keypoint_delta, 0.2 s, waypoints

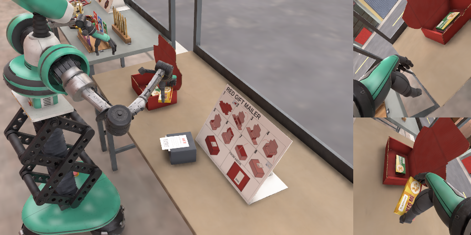R -59 977 1465, 1 100 -1, 8 1 100, 96, tips 15 -20 119, 21 111 121, 4 111 123, -13 111 119, -28 103 103. L -406 972 1872, 1 100 1, -98 1 -18, 73, tips 15 -3 124, 21 -91 126, 4 -91 125, -13 -91 121, -28 -92 108. Base. Camera 1111, 0 61 79, 100 0 0

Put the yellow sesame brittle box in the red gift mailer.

R476503561521499500475499499t498507502i500492503m500495501r500497501l500501500 L500500501496501498505501500t500500500i500500500m500500500r500500500l500499500 B500500500
